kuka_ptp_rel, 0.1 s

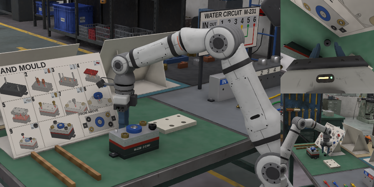R joints -17 23 91 0 66 -20, 583 162 41, 0 0 -100, 60 -80 0, 48. Torso joints 261. Base. Camera -574 1113 624, 71 -63 -30, -66 -75 1

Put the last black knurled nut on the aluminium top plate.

PTP_REL {A1 0.00, A2 0.21, A3 0.69, A4 0.00, A5 -0.93, A6 0.00}
